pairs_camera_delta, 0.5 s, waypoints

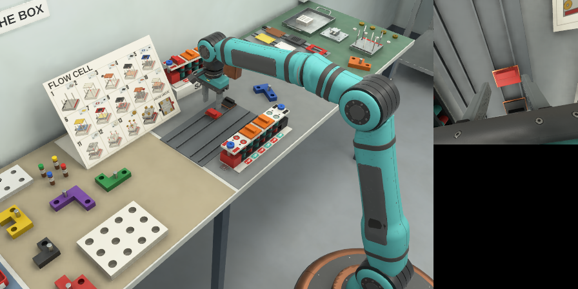R -17 -153 1572, -3 73 68, -74 -47 47, 52. Camera 1030, 3 -73 -68

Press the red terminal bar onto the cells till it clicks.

position x=-1 y=+31 z=+30 rotation rx=+0.0 ry=-1.0 rz=-1.1
